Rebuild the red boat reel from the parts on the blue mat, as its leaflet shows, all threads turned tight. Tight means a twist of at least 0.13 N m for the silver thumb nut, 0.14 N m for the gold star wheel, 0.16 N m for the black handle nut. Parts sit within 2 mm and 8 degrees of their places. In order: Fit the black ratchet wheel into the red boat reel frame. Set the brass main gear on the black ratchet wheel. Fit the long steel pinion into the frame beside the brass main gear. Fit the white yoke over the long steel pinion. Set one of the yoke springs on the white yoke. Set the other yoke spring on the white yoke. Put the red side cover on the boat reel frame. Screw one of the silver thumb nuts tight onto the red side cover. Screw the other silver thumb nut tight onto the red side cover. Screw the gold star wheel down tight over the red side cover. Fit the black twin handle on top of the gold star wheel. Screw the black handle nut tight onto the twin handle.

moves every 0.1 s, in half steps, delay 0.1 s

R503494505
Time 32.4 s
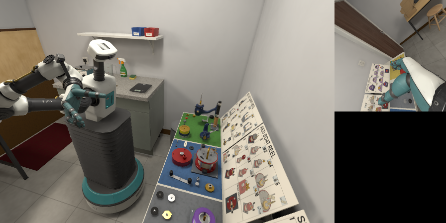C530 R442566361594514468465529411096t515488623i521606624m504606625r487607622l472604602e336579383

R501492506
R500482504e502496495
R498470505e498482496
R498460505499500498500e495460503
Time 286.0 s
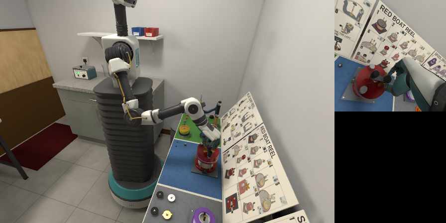C530 R557637397500600499593500463015t514526624i516566625m506545563r490543556l478542551e460614421

R498496502502390500500i500502500m500499506r500497503l501497503
R500496502502394500500r500498503
R500496502502398500500r500498503l501499502
R500494502502398500500t501500500m500500502l500501504
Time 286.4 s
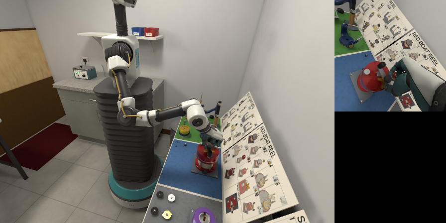C530 R557637397500600499592501538016t514525624i516568625m507544569r490541559l478539553e461604408

R501494504502426500500i499500500m500500502r500500502l500501504
R499494504502464500500m500500502r500500502l500500503
Rm500500502r500500502l501499503
Rm500500502r500500502
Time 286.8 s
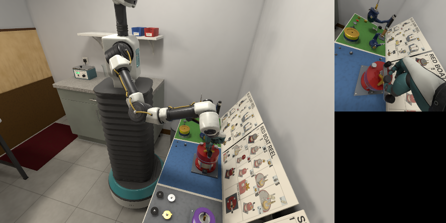C530 R558637397500600500562500578016t515525624i515568625m507544571r490540561l478540557e473598409

Rm500500502r500500502
Rt500504500i500497500m500500503r500500503
R499498504
Rt500504500i500496500
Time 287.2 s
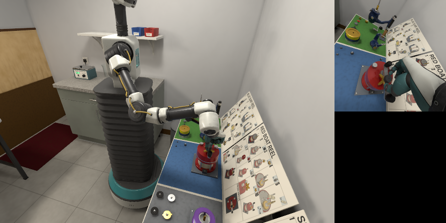C530 R557636397500600500562500578015t515526624i515568625m507543573r490540564l479539559e473598409

R496498503498506500500t500501500i500496500
R496498503498522500500t500499500
R496498501500556500500t501504499
R496496501500586500500t501511497i501492497m500500497r500501498l500501498
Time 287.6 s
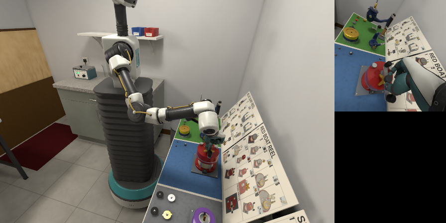C530 R557637397500600500567501574012t515528624i515565625m507543575r490540566l479539559e471599408

R496496501500600498500t502517495i503486495r500500497l501500497
R499496504500602498500i503483495m500500497l501500497
R499496504500602498500m500500497r500500497l501500497
R501496504500606500500i502483495m500500497r500500497
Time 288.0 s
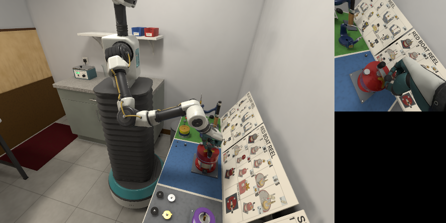C530 R557637397500600500598500520008t514531623i516565625m507544572r490540563l479539557e458606409

R500496502500608500500m500500497l500500498
R498496502498608500500m500500497r500500497l500500498
R498496502498608500500
R498496502498608502500t503515496m500500497r500501497l500501498
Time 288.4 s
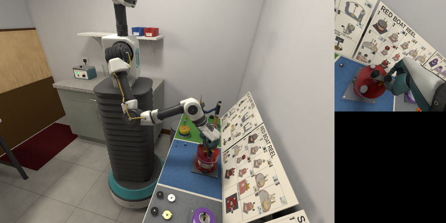C530 R557637397501600500585500448009t514530624i516564625m507544568r490540560l479539554e462616425

R498496502500608502500
R499494504498600502500i502485495m500500497
R499494504498566500500r499501499l500501499
R498494502498526500500
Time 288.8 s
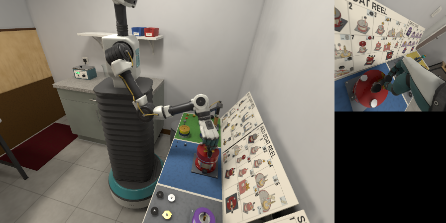C530 R557637397500600500527500404009t515530624i516564625m507544565r491541557l479540552e477615441

Rm500501499r500501499l500501499
hold
Rr500502499
R498496502500496500500t502508498i501492498r500501500
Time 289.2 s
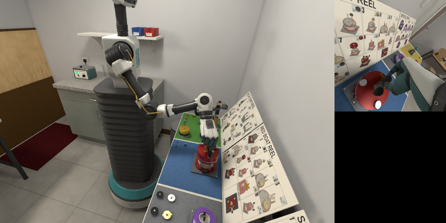C530 R557637397500600500516500401009t515530624i516564625m507544563r490541556l478541551e479614443

R498496502500492500500t499500500i500499500m500499500r500499500
R498496502500468500500t500498500i500502500
R498496502500432500500t500497500i500503500
R498496500500404500500
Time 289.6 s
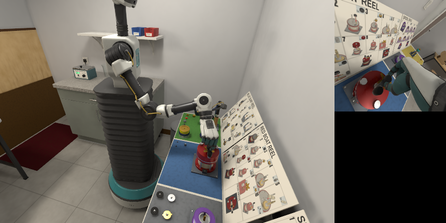C530 R557637397500600500525500403011t515528624i516566626m507544563r490541556l478541551e477615442

R498496500500394500500
R498496502500392500500t500498500m500500504r500500503l501498502
R499496504500392500500i499501500m500500506r500499504l500498505
R499496504502392500500m500499507r500499507l500498505
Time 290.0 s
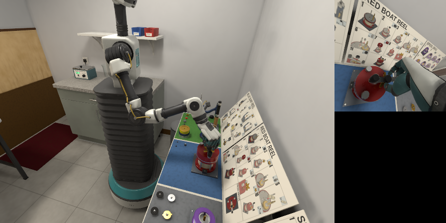C530 R557637397499600499582500442014t515526624i516568626m507544564r490541557l478541551e464616428

R498496502502392500500m499500506
R498496502502394500500m499500505
R500496502502396500500m500500502r500500502l501500502
R500494502502396500500m500500502r500500502
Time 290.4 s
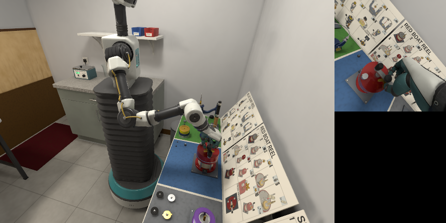C530 R557637397499600499599501514016t514525624i515569626m506543572r490540563l478539556e458607411

R500494502502398500500
R501494504502414498500r500500502l500500502
R501494506502448498500m500501501
hold
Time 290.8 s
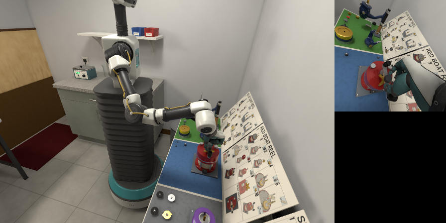C530 R557637397500600499568500574016t514525624i515569626m506543574r491540565l479539558e471599408

hold
hold
R496498501t501503500i500496500
R498500500500502502500t501504500i500495500
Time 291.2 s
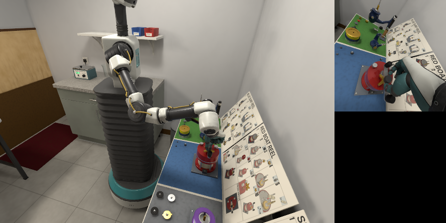C530 R557637397501600500562500579016t514525624i515569626m506544574r491540566l479539559e473598409

R498498500500506502500t500504500i500494500
R498496502500516500500t500504500i500499499
R496498501500548500500t500500499i500497499
R496498501500580500500t501506499i501491498m500500499r500501498l500500499
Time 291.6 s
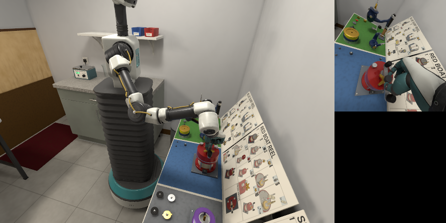C530 R557637397500600500566500575011t515528624i515565626m506544574r491540566l479539559e472599408

R496496501500600500500t502512497i502485496m500500497r500500497l501500497
R496496503498602498500t502516496i503481494
R498496502498604498500m500500497r500500497
R498496502500606498500i503481494m500500497r500500497l501500497
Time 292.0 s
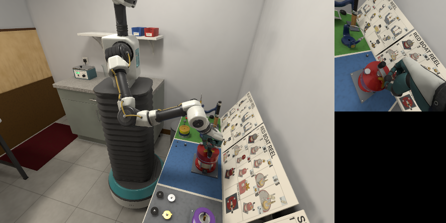C530 R557637397499600500597501523009t515531624i515565626m506544572r491540564l479539557e459606409

R498496502500608500500m500500497
R498496502498608500500m500500497r499500497
R498496502498608502500m500500497r499500497l500500498
R498496502498608502500
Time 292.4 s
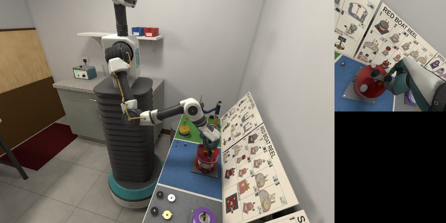C530 R557637397500600501587500451009t515530624i516564626m507544569r491540561l480539554e461615424

R498496502498608502500t502515495m500500497r500501497l500501498
R498496502498606500500
R498494502498574500500t502516495m500500497l500501499
R496494503498534500500
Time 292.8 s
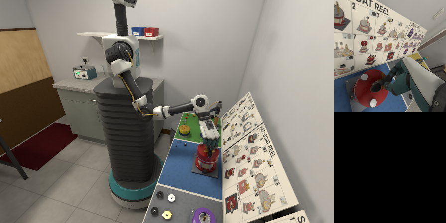C530 R557637397500600501530501405009t515529624i516563625m507544565r490540558l479540552e476616441

Rm500501498r500501499l500501499
hold
hold
R498496502500494500500t501510497i501490497
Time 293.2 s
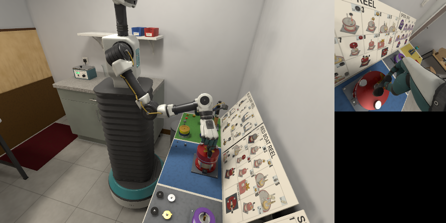C530 R557637397500600500516500401010t515529624i516563625m507545563r490541557l479541551e479614443

R498496502500482500500t500502500i500498500
R498496502500448500500t500498500i500502500
R498496500500416500500t499496500i500503500
R498496500500396500500t499496500i500503500
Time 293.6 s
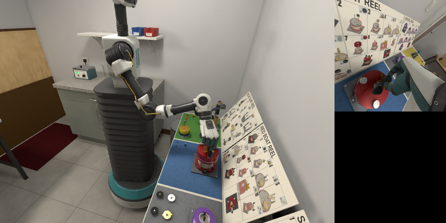C530 R557637397500600500531500405012t516528624i516565626m507545563r490541556l479541551e476616441

R498496502500392500500i500502500
R498496502500392498500t500499500i500502500m500499505r500500503l500498502
R499496504502392498500m500499506r500499503l500498505
R499494504502392500500i499501500m500500506r500499507
